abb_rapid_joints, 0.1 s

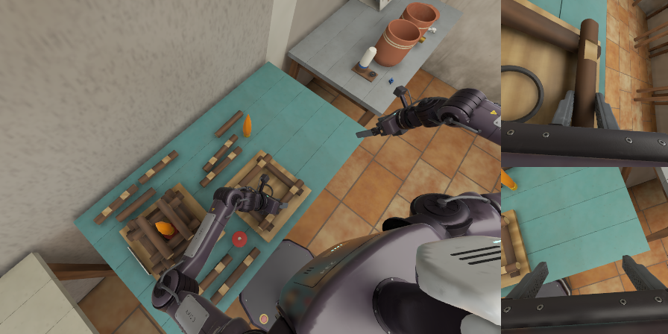R joints 51 124 -62 126 -47 11 -77, 360 -481 266, 43 5 -90, 3 -100 -4, 110. L joints 41 25 -72 91 -59 -2 -108, 331 -102 55, -28 -67 -69, -81 -22 54, 30. Torso joints 791. Base. Camera 231 167 964, 30 -25 -92, -54 -84 5
T_ROB_R: MoveAbsJ [50.8,124.1,-61.7,125.6,-46.8,11.3,-76.8], vmax, fine, tool0;
T_ROB_R: g_MoveTo 110.0;
T_ROB_L: MoveAbsJ [41.3,24.5,-72.0,91.3,-59.5,-2.0,-107.5], vmax, fine, tool0;
T_ROB_L: g_MoveTo 29.7;
Set_torso [791.2];
Set_base [0.0,0.0,0.0];

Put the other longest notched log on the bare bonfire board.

T_ROB_L: MoveAbsJ [41.2,24.6,-72.0,91.2,-59.3,-2.0,-107.7], vmax, fine, tool0;
T_ROB_L: g_MoveTo 45.7;
